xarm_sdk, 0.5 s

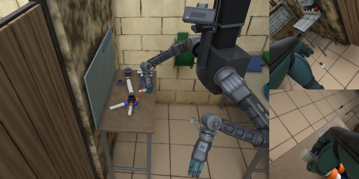R 358 -342 931, 3 -33 -94, -9 94 -33, 21, tips 16 29 124, 21 65 126, 4 64 125, -13 63 122. L 345 529 1163, 5 1 -100, -60 -80 -4, 96, tips 15 12 123, 21 -106 124, 4 -106 125, -13 -107 122. Base. Camera 679 1019 2054, -11 -77 -62, -98 18 -4
right.set_servo_cartesian([358.1, -341.9, 931.4, -160.9, 0.0, -174.8])
right.set_gripper_position(186)
right.move_thumb(15.5, 28.7, 124.2)
right.move_index(20.5, 64.9, 125.5)
right.move_middle(4.2, 64.5, 125.3)
right.move_ring(-13.0, 63.1, 121.7)
left.set_servo_cartesian([344.9, 528.8, 1162.8, -178.0, -2.0, -37.0])
left.set_gripper_position(850)
left.move_thumb(15.0, 12.0, 123.1)
left.move_index(21.1, -105.6, 124.2)
left.move_middle(4.0, -106.2, 125.3)
left.move_ring(-12.6, -106.9, 121.5)
base.move(0.0, 0.0, 0.0)

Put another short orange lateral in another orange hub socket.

right.set_servo_cartesian([365.0, -324.3, 912.3, -160.2, -0.2, -166.9])
right.set_gripper_position(56)
right.move_thumb(14.0, 45.8, 119.1)
right.move_index(21.0, 54.8, 122.5)
right.move_middle(3.7, 59.9, 123.3)
right.move_ring(-12.5, 59.6, 120.5)
left.set_servo_cartesian([344.7, 528.8, 1162.8, -178.0, -2.0, -37.0])
